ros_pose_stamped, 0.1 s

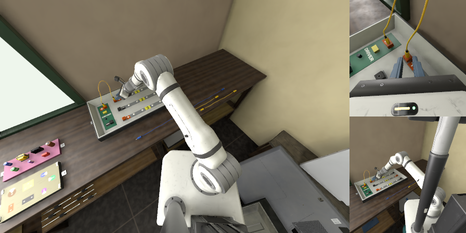R 542 592 49, -3 78 -62, 100 4 0, 23. Camera -7 153 686, 53 2 -85, 4 -100 0
pose: {position: {x: 0.5420, y: 0.5923, z: 0.0489}, orientation: {x: -0.624, y: -0.649, z: -0.303, w: 0.314}}
gripper: {position: 0.0226}

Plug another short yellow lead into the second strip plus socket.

pose: {position: {x: 0.5447, y: 0.5449, z: 0.0630}, orientation: {x: -0.624, y: -0.678, z: -0.283, w: 0.267}}
gripper: {position: 0.0228}
